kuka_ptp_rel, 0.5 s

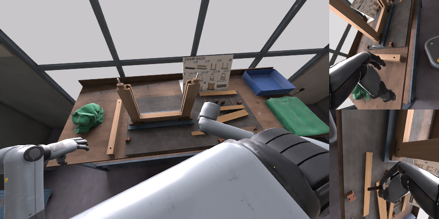R joints -31 60 -16 135 12 -83 6, 292 -413 138, -33 -64 -69, 79 21 -58, 4, tips 17 30 123, 24 58 125, 6 45 63, -14 43 56. L joints -13 26 6 129 47 -92 -51, 407 317 176, 3 22 -97, -48 86 18, 80, tips 17 1 123, 28 -94 125, 6 -95 125, -17 -95 121. Torso joints 798. Base. Head -24 55. Camera 116 -29 742, 52 -23 -82, -41 -91 0

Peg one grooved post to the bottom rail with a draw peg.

R: PTP_REL {A1 12.99, A2 4.33, A3 -20.10, A4 2.28, A5 -6.64, A6 3.78, A7 -18.99}
R: GRIP(0.0)
L: GRIP(80.1)
